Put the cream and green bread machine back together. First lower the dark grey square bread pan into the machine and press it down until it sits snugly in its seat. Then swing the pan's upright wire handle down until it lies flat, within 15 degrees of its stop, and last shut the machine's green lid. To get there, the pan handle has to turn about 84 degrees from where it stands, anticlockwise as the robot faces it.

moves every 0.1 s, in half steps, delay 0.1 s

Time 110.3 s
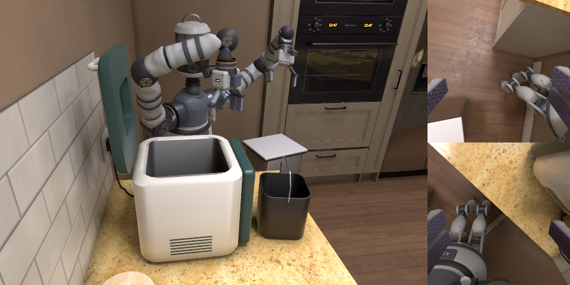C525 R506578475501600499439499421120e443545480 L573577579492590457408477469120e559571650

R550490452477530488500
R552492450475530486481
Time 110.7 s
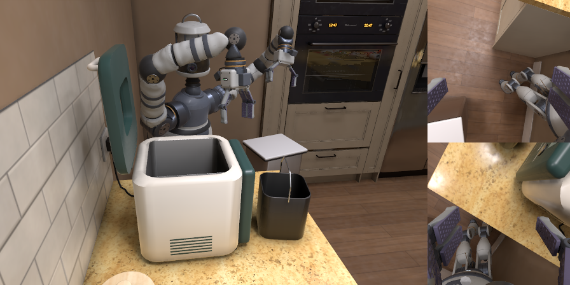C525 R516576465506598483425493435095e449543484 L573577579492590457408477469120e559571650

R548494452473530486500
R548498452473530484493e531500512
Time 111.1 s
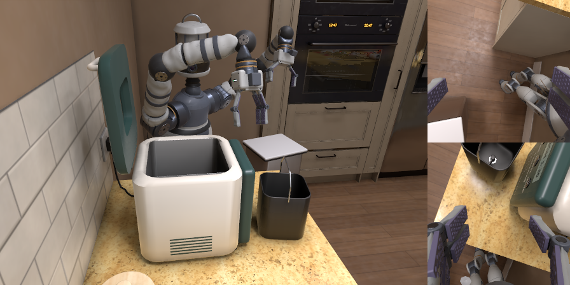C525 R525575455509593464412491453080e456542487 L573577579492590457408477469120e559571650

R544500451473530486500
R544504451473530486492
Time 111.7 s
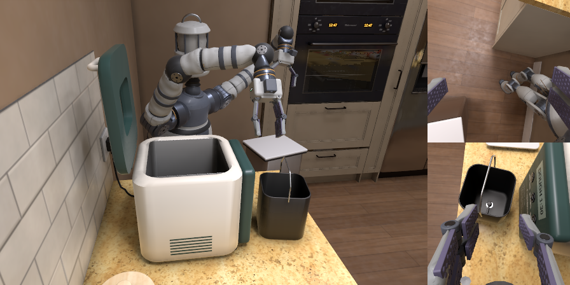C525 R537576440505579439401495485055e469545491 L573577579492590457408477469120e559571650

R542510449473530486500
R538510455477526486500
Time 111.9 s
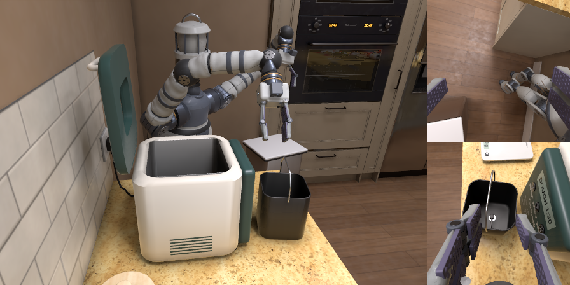C525 R540577436503575434400497493046e475547493 L573577579492590457408477469120e559571650

R524506472485516493500
hold
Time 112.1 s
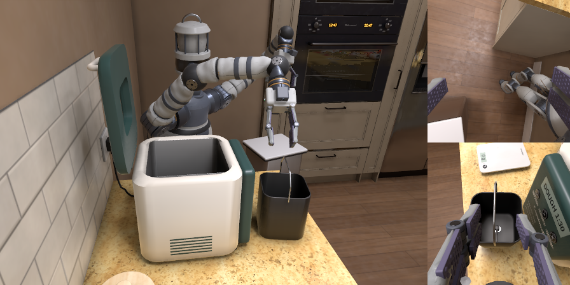C525 R544578431498569427400502504046e481552494 L573577579492590457408477469120e559571650

hold
hold
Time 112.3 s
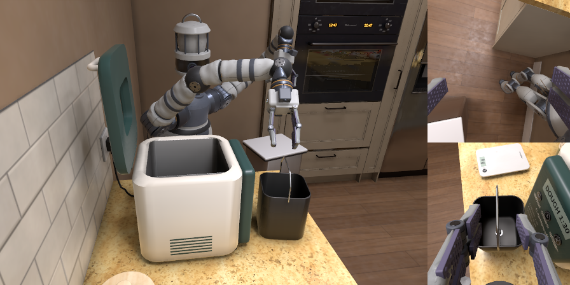C525 R545578430497568426400503506046e484553494 L573577579492590457408477469120e559571650

R502524476494498496490e486500479
R504548454493498491480e481504466
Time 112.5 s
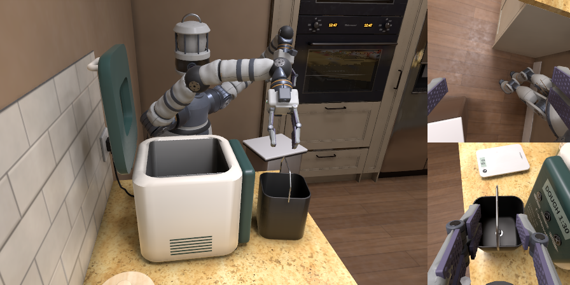C525 R545578430498567426400503506046e484553494 L573577579492590457408477469120e559571650

R503562440491498489500
R502558444491498489500
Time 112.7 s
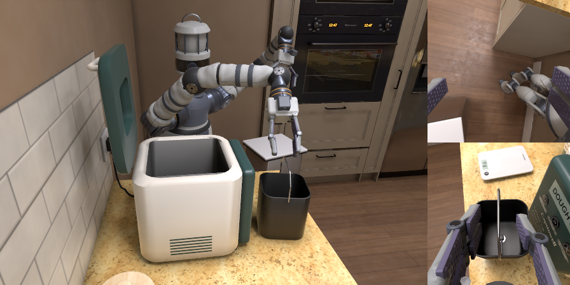C525 R545584425500565424400506505042e482554491 L573577579492590457408477469120e559571650

R501536464
R501514486498500496500
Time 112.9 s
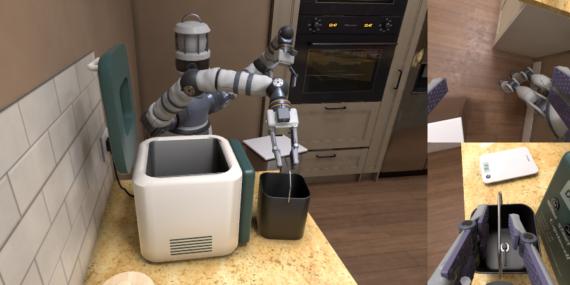C525 R545590419503562422401509504026e480555488 L573577579492590457408477469120e559571650

hold
R500500502500500498474
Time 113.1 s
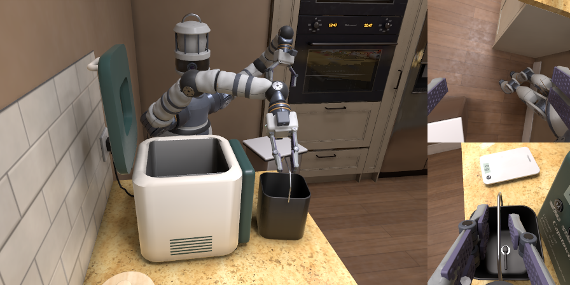C525 R545591418503562422401510504026e480555487 L573577579492590457408477469120e559571650

R500500500
hold
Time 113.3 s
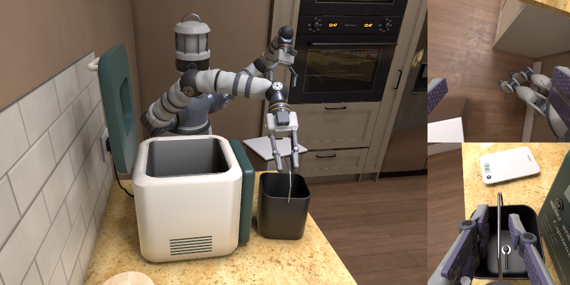C525 R545591418503562422401511504026e480555487 L573577579492590457408477469120e559571650

hold
hold
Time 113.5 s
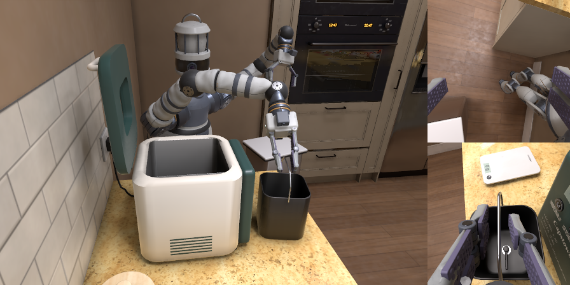C525 R545591418504562422401511504025e480555487 L573577579492590457408477469120e559571650

hold
hold
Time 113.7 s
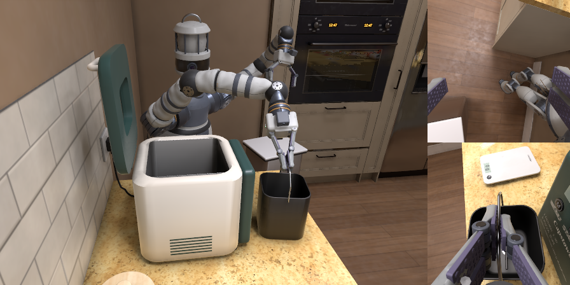C525 R545591418504562422401511504002e480555487 L573577579492590457408477469120e559571650

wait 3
R498472504
R497442512498498500500
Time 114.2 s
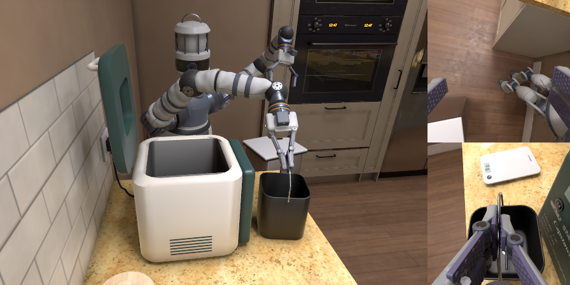C525 R545591418504562422401511504002e480555487 L573577579492590457408477469120e559571650

R492412531498496498500
R486404551496494496500
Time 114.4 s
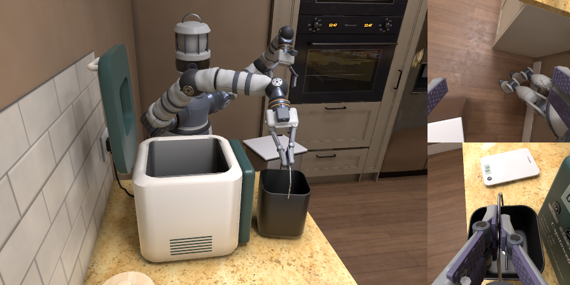C525 R545586419504562422401511504002e479554488 L573577578492590457408477469120e559571650

R481400561496492496500
R481402563496492496500
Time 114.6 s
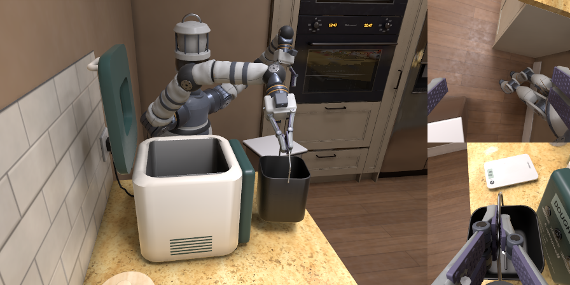C525 R544577424507562422401512501002e477550491 L573577579492590457408477469120e559571650

R481402563498492496500e468466530
R483402563498492494500e472472528
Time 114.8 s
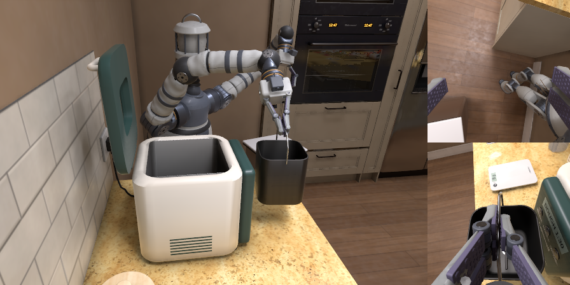C525 R542567430510561421401514498002e473545495 L573577579492590457408477469120e559571650

R483402561496492494500e477476532
R483404563496492496500
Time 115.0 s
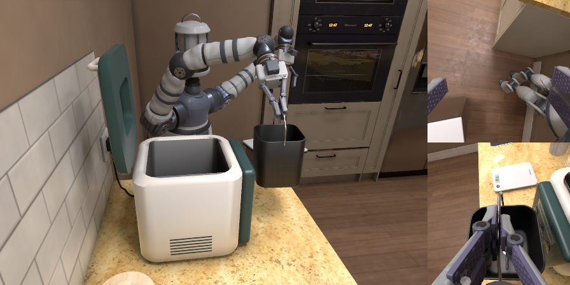C525 R541560435513561422401515496002e470542498 L573577579492590457408477469120e559570650

R483404563496492496500
R477400558496492496500
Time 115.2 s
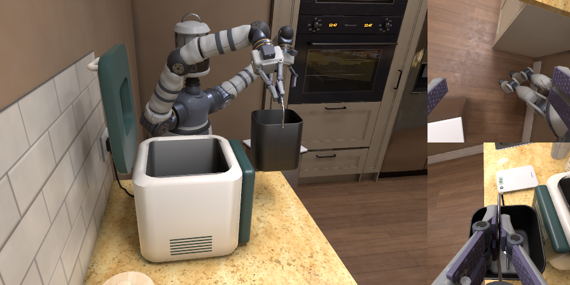C525 R539550441516560422402517493002e469540501 L573577579492590457408477469120e559571650

R464404545496492502500
R448410526495492510500
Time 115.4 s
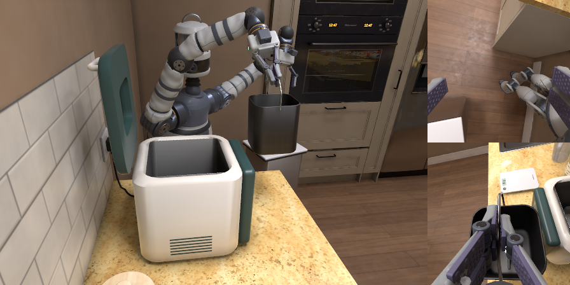C525 R537538449520560422402519489002e469539505 L573577579492590457408477469120e559571650

R427434490492496519500
R413464459492498527500e472494476
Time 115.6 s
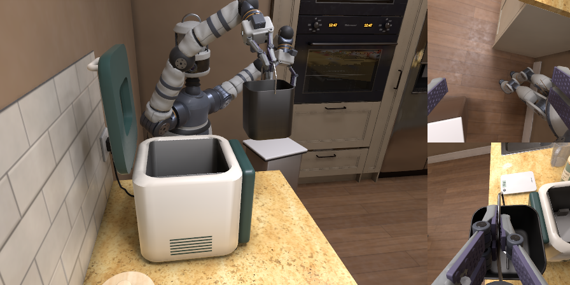C525 R532529452521560423402516486002e470539508 L573577579492590457408477469120e559571650

R405486432494500532500e456496450
R405500426497502534500e456504444
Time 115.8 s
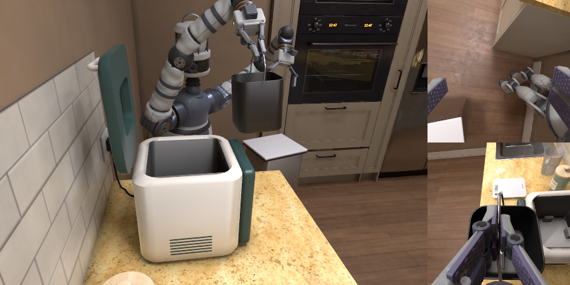C525 R526525450518559422402510485002e467538507 L573577579492590457408477469120e559571650

R408506425497504534500e458506449
R410506425497502536500e460510451
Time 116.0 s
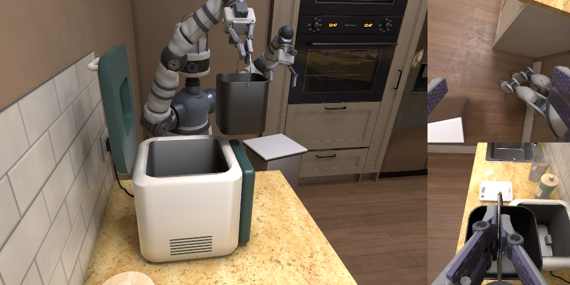C525 R514524442510560421401496484002e462538501 L573577579492590457408477469120e559571650

R408504425495502536500e462512451
R408506425495502536500e462514453
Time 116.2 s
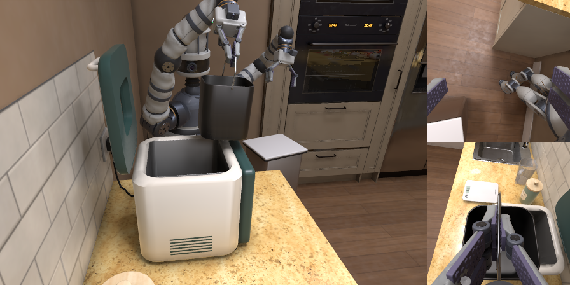C525 R505525435503560420402484484002e458538496 L573577579492590457408477469120e559571650

R411508427497504534500e465518457
R415504431498504530500e469518459
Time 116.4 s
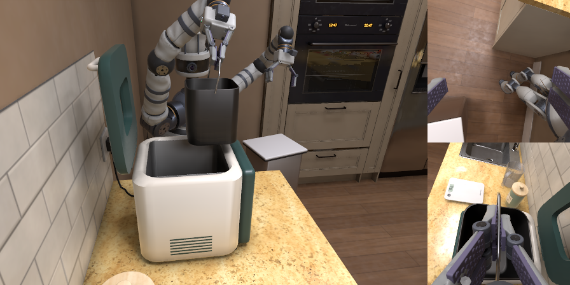C525 R496526427496558419405472485002e453540491 L573577579492590457408477469120e559571650

R428502442498502520500e466516467
R445504454e472518472
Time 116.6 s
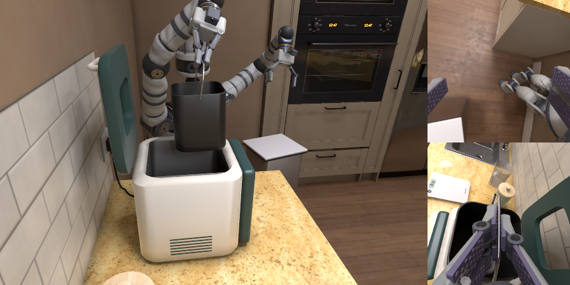C525 R487526421489557419408463486002e450541487 L573577579492590457408477469120e559570650

R470500474
hold
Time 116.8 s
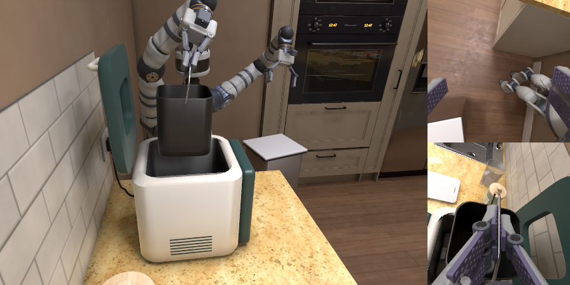C525 R482527416487557419410459486002e446542484 L573577579492590457408477469120e559571650

hold
hold
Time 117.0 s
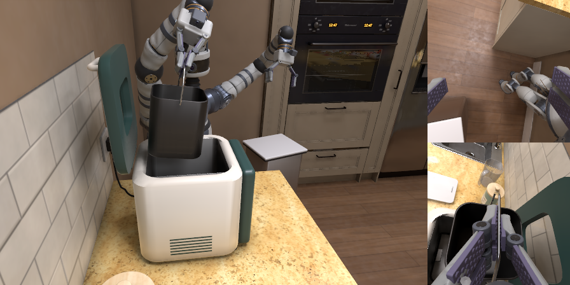C525 R479527414487557419410459486002e446543483 L573577579492590457408477469120e559571650

R500498502
R498498502498500500500
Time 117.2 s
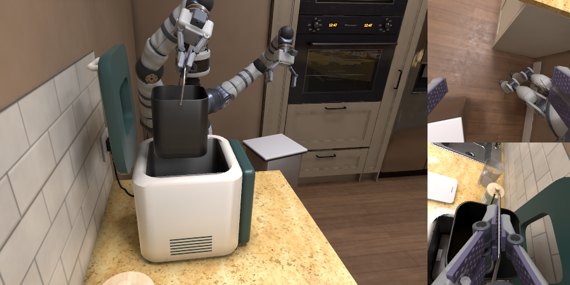C525 R480527414487557419410459486002e446543483 L573577579492590457408477469120e559571650

hold
R502518500500500504500
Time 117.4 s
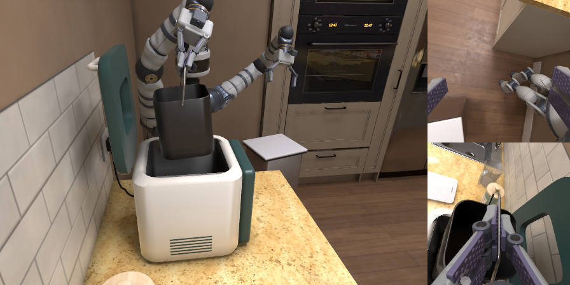C525 R480527414487557419410459486002e446543483 L573577579492590457408477469120e559571650

R504556502499500512500e463524465
R506588500497500518500e450536452
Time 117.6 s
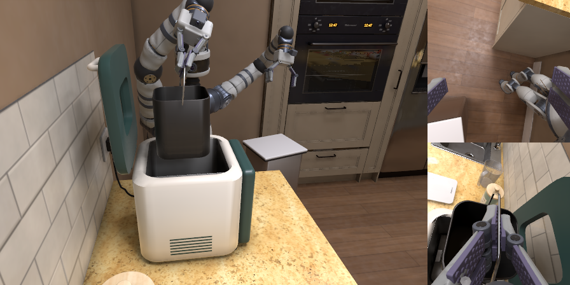C525 R480528414486556418410459487002e445543483 L573577579492590457408477469120e559571650

R504602500498500520500e455538454
R506602502502500520500e473534464
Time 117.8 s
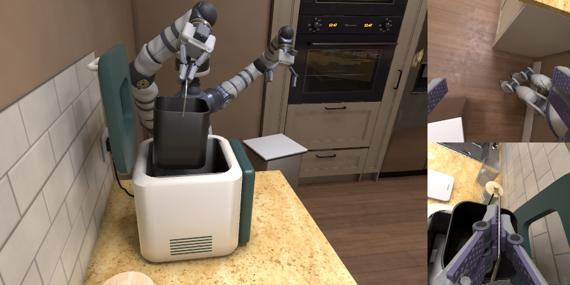C525 R481536414483552417413453488002e438547478 L573577579492590457408477469120e559571650

R506596504503500518500
R504588502503500514500
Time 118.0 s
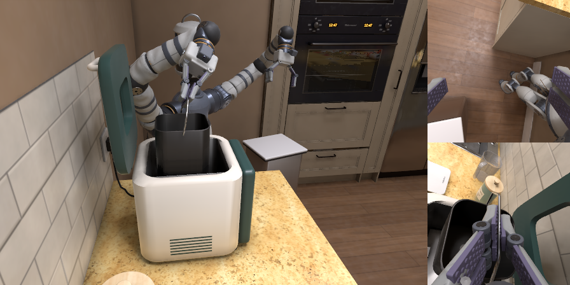C525 R481547414480551416416447488002e435551474 L573577579492590457408477469120e559571650

R502574500
R500550502
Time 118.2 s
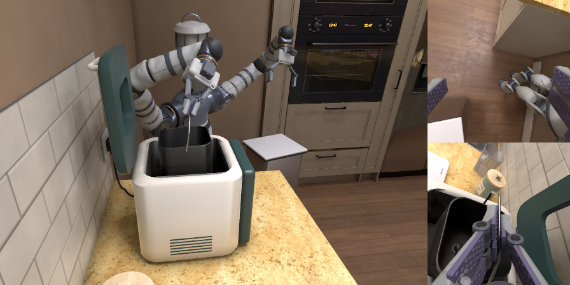C525 R482556414477550416419442488002e433554471 L573577579492590457408477469120e559571650

hold
R500504502
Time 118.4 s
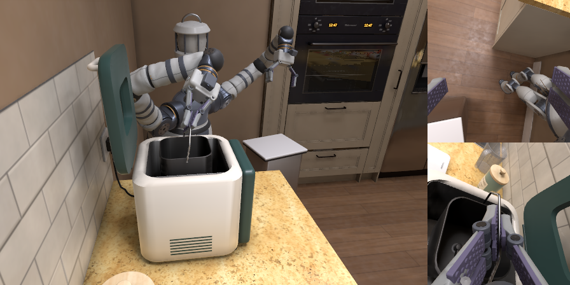C525 R482562414477550417420442488002e432555470 L573577579492590457408477469120e559571650

R502498502500500502500
hold
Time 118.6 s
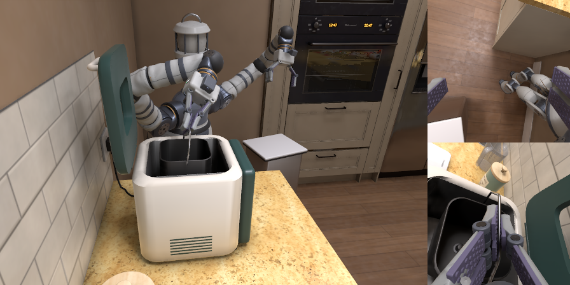C525 R481563415477551417420442487002e432556469 L573577579492590457408477469120e559571650

hold
hold
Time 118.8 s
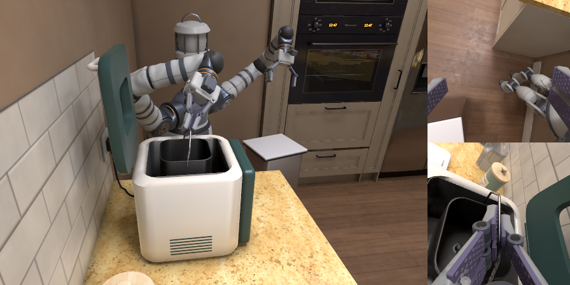C525 R482563415476550417420441487002e432556469 L573577579492590457408477469120e559571650

hold
R502502502498502500500
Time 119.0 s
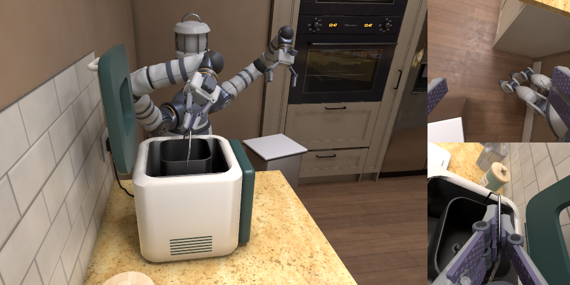C525 R482563415476550417420441487002e432556469 L573577579492590457408477469120e559571650

R504506502
R504518502
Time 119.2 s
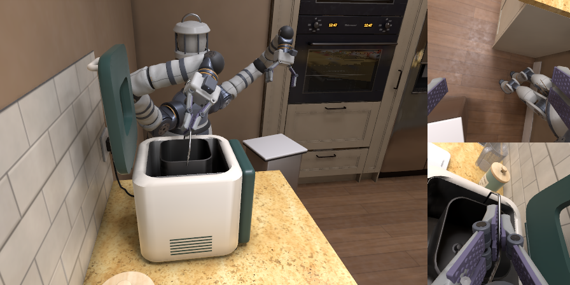C525 R482564415476550417420441488002e432556469 L573577579492590457408477469120e559571650

R502528502
R500544502e493522483
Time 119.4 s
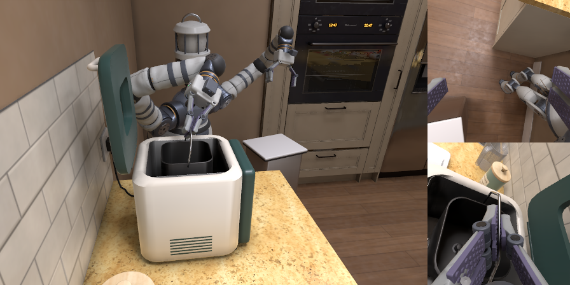C525 R482565415476550417420441489002e432556469 L573577579492590457408477469120e559571650

R500552500
R500548500
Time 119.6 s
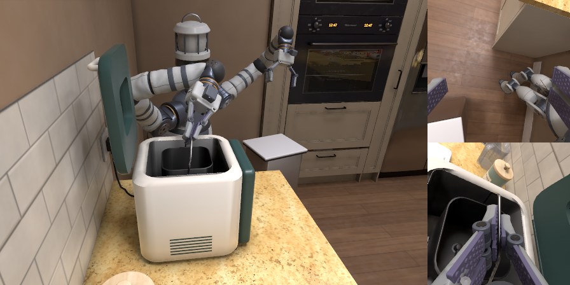C525 R482571415476549416420441489002e431558468 L573577579492590457408477469120e559571650

R498536502
R500518502
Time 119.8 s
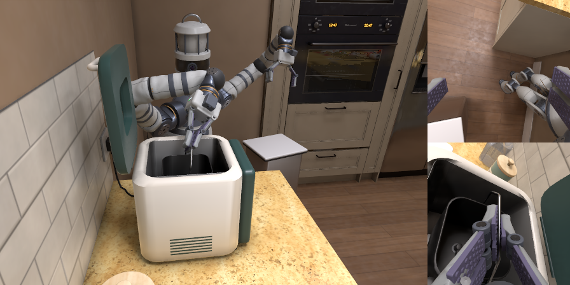C525 R482575415476549417420441489002e430560466 L573577579492590457408477469120e559571650

R500506502
hold
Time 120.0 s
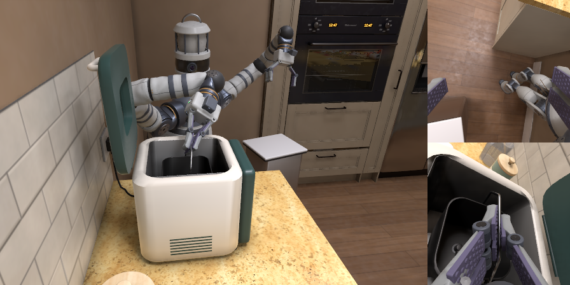C525 R482576415476549416420441489002e430561466 L573577579492590457408477469120e559571650

hold
hold
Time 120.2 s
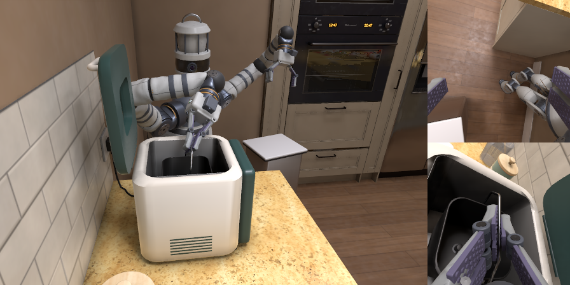C525 R482576415476549416420441489002e430561466 L573577579492590457408477469120e559571650

R502506498503500492510
R506506496503500484507
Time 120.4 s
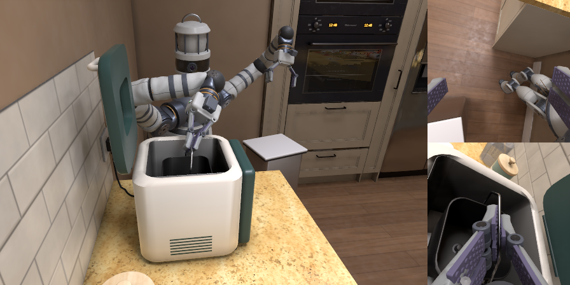C525 R482576415476549416420442489002e430561466 L573577579492590457408477469120e559571650

R514508499506500474500
R522510502508500469500
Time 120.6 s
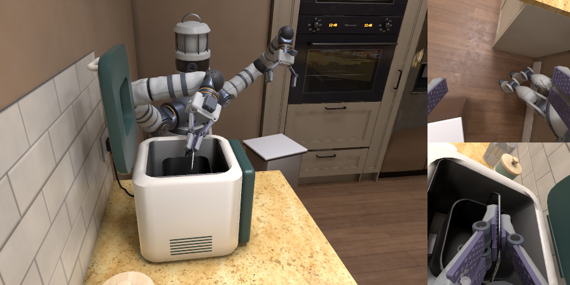C525 R483577415479552417416447488006e430561465 L573577579492590457408477469120e559571650

R530510504513502465500
R532510506519506467500
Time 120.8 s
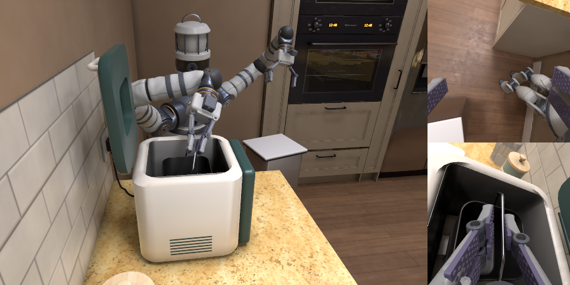C525 R485578415484555418412455487013e429562465 L573577579492590457408477469120e559571650

R534512507522506470500
R532512506524504470500
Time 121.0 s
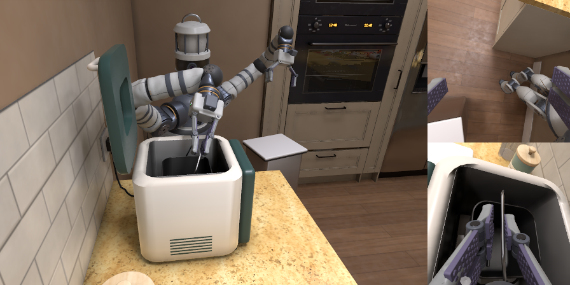C525 R488579415489561422407466486013e430562465 L573577579492590457408477469120e559571650

R528512506522502472500
R522512506522502472500
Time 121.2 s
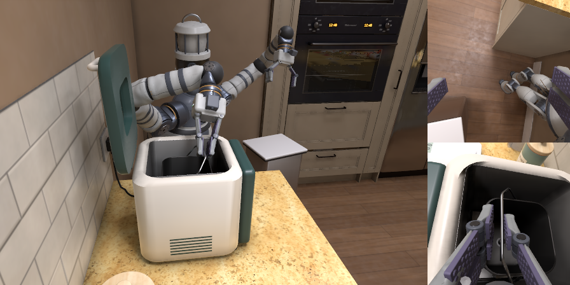C525 R492580416494568427404477486013e431562464 L573577579492590457408477469120e559571650

R520512506520502473500e497516490
R516512503518500475500
